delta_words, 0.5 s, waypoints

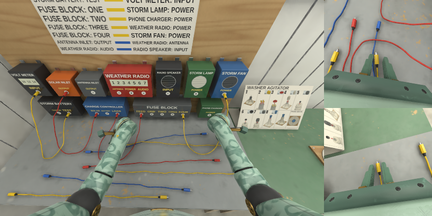R 368 630 327, 58 81 -2, -4 0 -100, 20. L -277 641 314, -58 81 -1, -2 0 100, 26. Base. Head 0 47. Camera 1477, 0 74 68, 100 0 0

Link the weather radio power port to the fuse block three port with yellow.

R down 24 near 4 tipaway 0 L down 15 away 8 tipaway 0 B500500500
